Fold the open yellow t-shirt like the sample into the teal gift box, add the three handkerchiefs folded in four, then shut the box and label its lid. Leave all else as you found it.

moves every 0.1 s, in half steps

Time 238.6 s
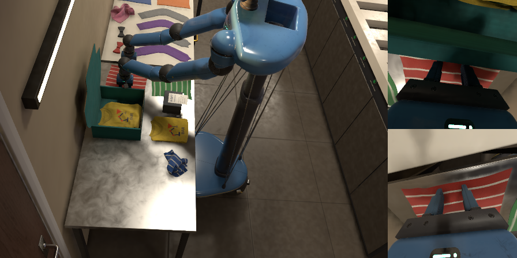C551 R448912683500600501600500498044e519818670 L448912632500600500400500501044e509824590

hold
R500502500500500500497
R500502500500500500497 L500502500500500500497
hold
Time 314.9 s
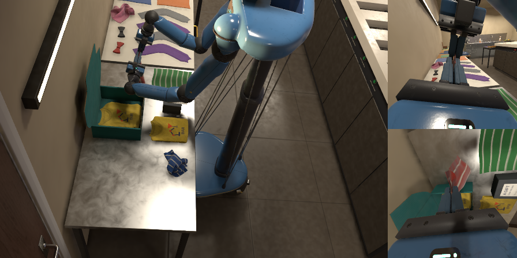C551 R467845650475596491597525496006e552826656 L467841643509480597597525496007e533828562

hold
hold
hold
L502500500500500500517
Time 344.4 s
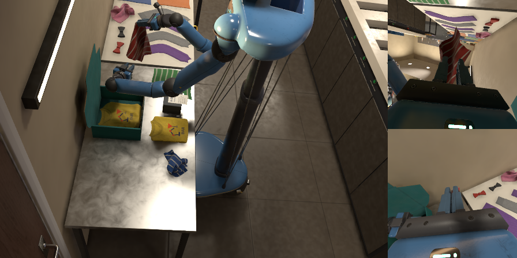C551 R463809668413540529531500595006e577834655 L457854630530524592405500531024e515819561

hold
hold
hold
hold
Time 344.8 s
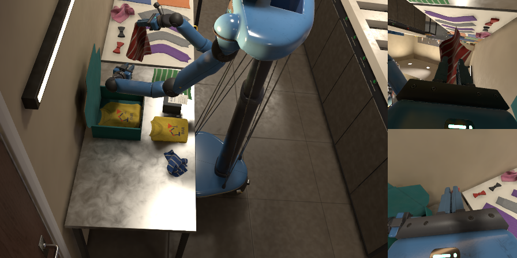C551 R463809668413540529531500595006e577834655 L457854630530524592405500531024e515819561

hold
hold
hold
hold
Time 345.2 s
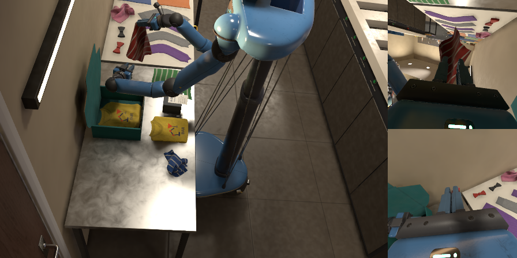C551 R463809668413540529531500595006e577834655 L457854630530524592405500531024e515819561

hold
hold
hold
hold
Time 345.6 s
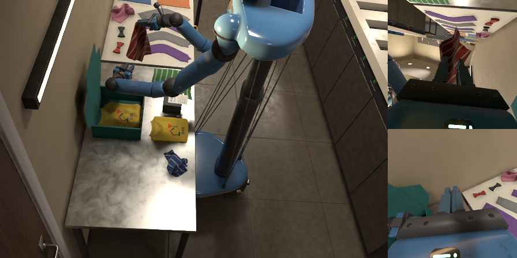C551 R463809668413540529531500595006e577834655 L457854630530524592405500531024e515819561

hold
hold
hold
hold
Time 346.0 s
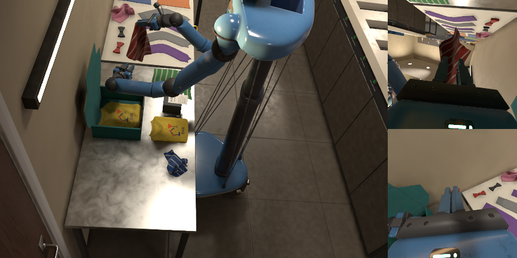C551 R463809668413540529531500595006e577834655 L457854630530524592405500531024e515819561

hold
hold
hold
hold
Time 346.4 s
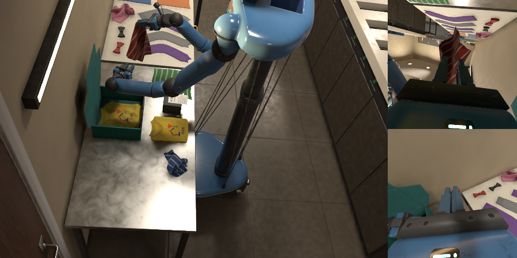C551 R463809668413540529531500595006e577834655 L457854630530524592405500531024e515819561

hold
hold
hold
hold
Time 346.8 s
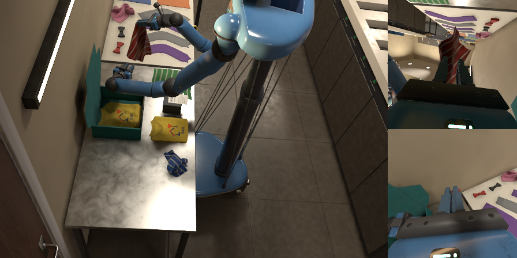C551 R463809668413540529531500595006e577834655 L457854630530524592405500531024e515819561

hold
hold
hold
hold
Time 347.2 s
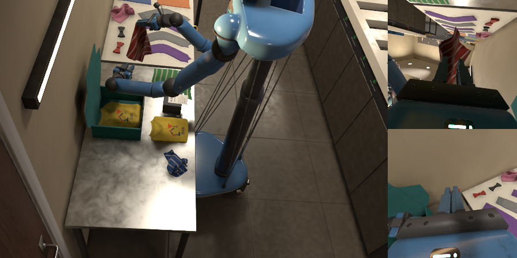C551 R463809668413540529531500595006e577834655 L457854630530524592405500531024e515819561

hold
hold
hold
hold
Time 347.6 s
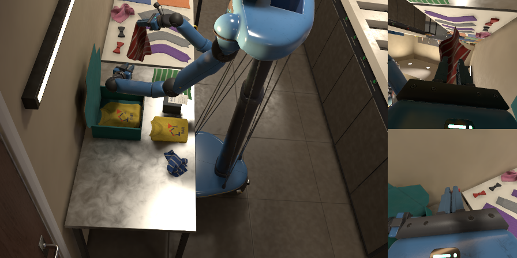C551 R463809668413540529531500595006e577834655 L457854630530524592405500531024e515819561

hold
hold
hold
hold
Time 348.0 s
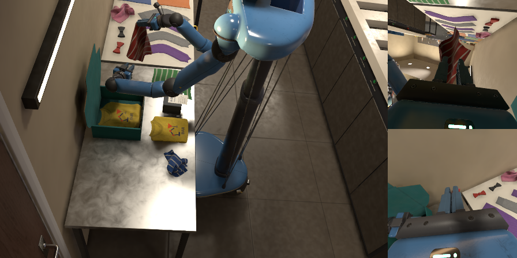C551 R463809668413540529531500595006e577834655 L457854630530524592405500531024e515819561

hold
hold
hold
hold
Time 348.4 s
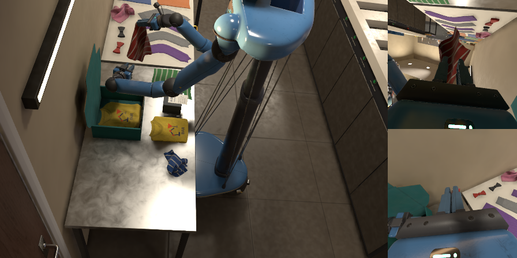C551 R463809668413540529531500595006e577834655 L457854630530524592405500531024e515819561

hold
hold
hold
hold
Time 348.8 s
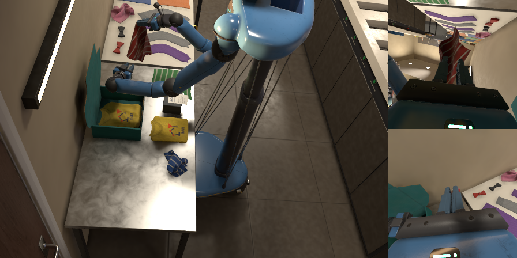C551 R463809668413540529531500595006e577834655 L457854630530524592405500531024e515819561

hold
hold
hold
hold
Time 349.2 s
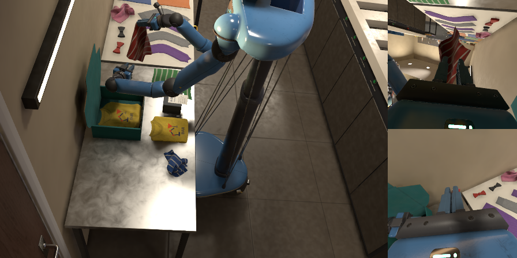C551 R463809668413540529531500595006e577834655 L457854630530524592405500531024e515819561

hold
hold
hold
hold
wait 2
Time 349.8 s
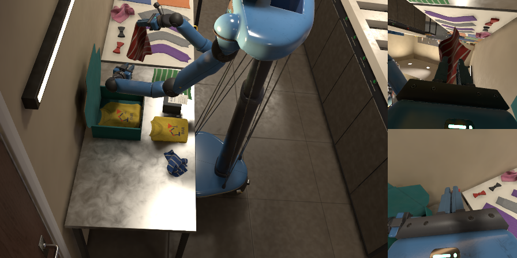C551 R463809668413540529531500595006e577834655 L457854630530524592405500531024e515819561

hold
hold
hold
hold
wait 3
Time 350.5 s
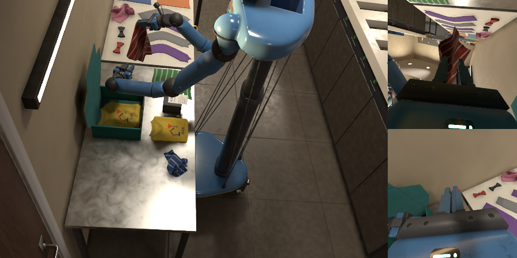C551 R463809668413540529531500595006e577834655 L457854630530524592405500531024e515819561

hold
hold
hold
hold
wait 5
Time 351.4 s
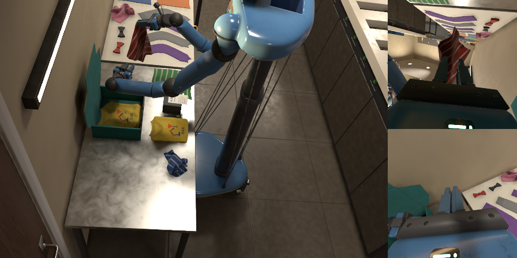C551 R463809668413540529531500595006e577834655 L457854630530524592405500531024e515819561

hold
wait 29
L507492503500500500511
L513486506498502502500
L522480509
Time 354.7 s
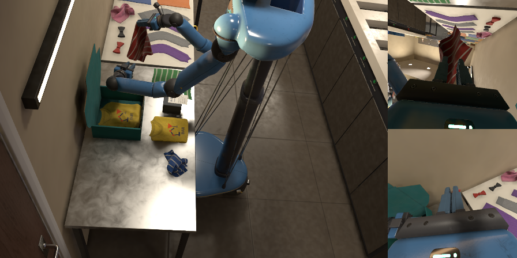C551 R463809668413540529531500595006e577834655 L458852631531525592405499532024e516820561

L526478514496502501500
L527478518
L525480518498502500500
L523482519498502500500
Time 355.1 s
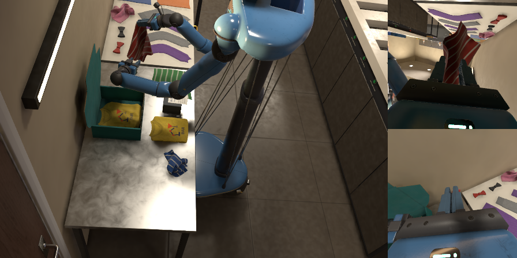C551 R463809668413540529531500595006e577834655 L464847635532528591406500533035e522823562

L521486519496502503500
L521490519
L521492521498502500500
L518494522498502500500
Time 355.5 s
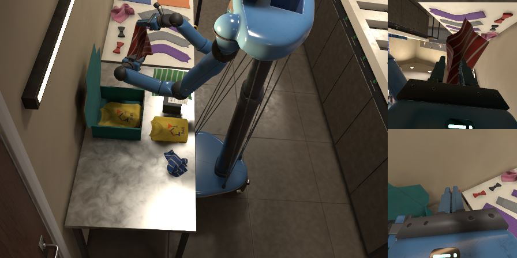C551 R463809668413540529531500595006e577834655 L468845640532530590406500534035e526825563

L516498522498502500500
L514502524
L514504526
L514506526
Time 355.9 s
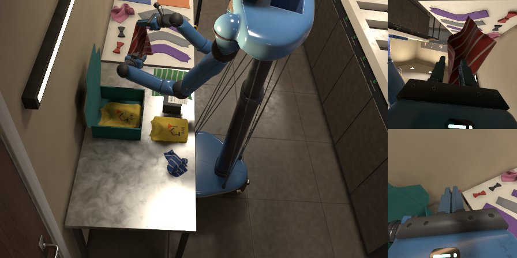C551 R463809668413540529531500595006e577834655 L472846645533531589406500535035e527825565

L513508528
L511510531
L509512531
L506512525
